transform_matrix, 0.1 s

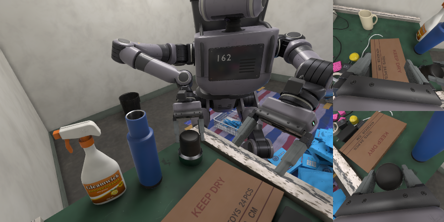R 483 -192 96, 64 8 -76, 15 -99 2, 72. L 644 -35 187, 46 -60 -65, -79 -61 0, 94. Camera 946 -156 477, -85 -19 -49, -15 98 -12
right matrix: 0.754 0.145 0.641 0.483 0.122 -0.989 0.080 -0.192 0.646 0.018 -0.763 0.096; gripper: 0.072
left matrix: 0.395 -0.794 0.462 0.644 -0.517 -0.608 -0.603 -0.035 0.760 0.000 -0.650 0.187; gripper: 0.094

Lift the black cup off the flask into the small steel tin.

right matrix: 0.754 0.145 0.641 0.483 0.122 -0.989 0.081 -0.192 0.646 0.017 -0.763 0.091; gripper: 0.062
left matrix: 0.396 -0.794 0.462 0.643 -0.517 -0.608 -0.603 -0.035 0.759 0.000 -0.651 0.187
